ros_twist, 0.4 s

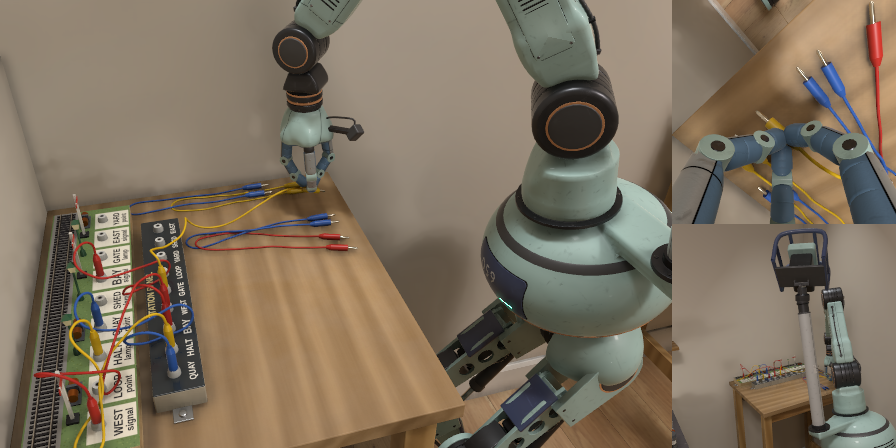R 319 -206 53, -4 -1 -100, 94 34 -4, 2, tips 0 -6 144, 9 3 145, -10 4 144. Base. Camera 557 744 612, -24 -80 -55, -96 29 0

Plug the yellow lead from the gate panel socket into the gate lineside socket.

twist: {linear: {x: 0.003, y: 0.003, z: -0.009}, angular: {x: -0.01, y: 0.04, z: 0.00}}
gripper: {position: 0.000}
thumb: {thumb_x: 0.000, thumb_y: 0.004, thumb_z: -0.002}
index: {index_x: -0.005, index_y: -0.002, index_z: -0.003}
middle: {middle_x: 0.003, middle_y: -0.002, middle_z: -0.001}
cmd_vel: {linear: {x: 0.000, y: 0.000}, angular: {z: 0.000}}
